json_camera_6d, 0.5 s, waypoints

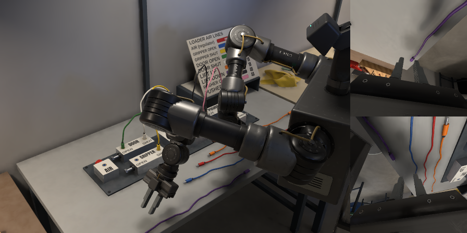R 270 113 1497, 38 58 72, -58 -46 68, 26. L -91 308 1255, -45 88 15, 73 46 -51, 26. Base. Camera 1002, 0 -85 -53
{"right": {"position": [0.270, 0.113, 1.497], "rotation": [-0.722, 0.674, -0.154, -0.575, -0.462, 0.675], "gripper": 0.026}, "left": {"position": [-0.091, 0.308, 1.255], "rotation": [0.519, 0.117, 0.847, 0.727, 0.460, -0.510], "gripper": 0.026}, "base": [0.000, 0.000, 0.000]}

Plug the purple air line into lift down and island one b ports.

{"right": {"position": [0.286, 0.167, 1.481], "rotation": [-0.607, 0.793, -0.051, -0.609, -0.424, 0.670], "gripper": 0.026}, "left": {"position": [-0.133, 0.348, 1.198], "rotation": [0.542, 0.358, 0.760, 0.639, 0.412, -0.650], "gripper": 0.026}, "base": [0.000, 0.000, 0.000]}
